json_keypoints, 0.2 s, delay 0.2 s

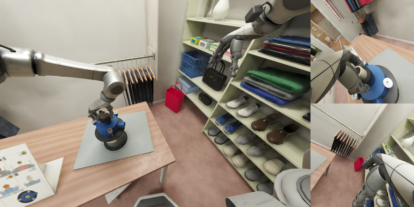R 500 -324 527, 0 0 -100, 100 0 0, 104, tips 9 -10 133, 25 112 135, 7 113 135, -11 113 131. L 542 214 258, 0 0 -100, 6 -100 0, 53, tips 13 -17 134, 26 -85 136, 7 -86 135, -11 -45 61. Base. Camera 140 -13 699, 73 -10 -68, -13 -99 0
{"right": {"points": [500.0, -324.7, 646.9, 437.7, -324.4, 527.1, 561.4, -324.4, 526.7], "thumb": [8.8, -10.0, 133.1], "index": [24.9, 112.2, 134.9], "middle": [6.5, 112.7, 135.3], "ring": [-11.4, 113.1, 131.3]}, "left": {"points": [541.6, 214.4, 378.4, 543.7, 178.0, 258.4, 539.7, 250.4, 258.3], "thumb": [13.0, -16.7, 134.1], "index": [26.3, -84.7, 135.6], "middle": [7.2, -86.0, 135.5], "ring": [-10.8, -45.2, 61.5]}, "base": [0.0, 0.0, 0.000]}

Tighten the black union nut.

{"right": {"points": [499.4, -324.6, 647.1, 437.2, -324.3, 527.3, 560.9, -324.3, 526.9]}, "left": {"points": [539.3, 213.5, 378.6, 518.5, 194.2, 258.6, 559.9, 233.0, 258.6], "thumb": [14.1, -38.7, 130.0], "index": [24.3, -73.1, 133.9], "middle": [6.4, -74.5, 132.9], "ring": [-10.8, -46.4, 60.4]}, "base": [-0.1, 0.0, 0.000]}
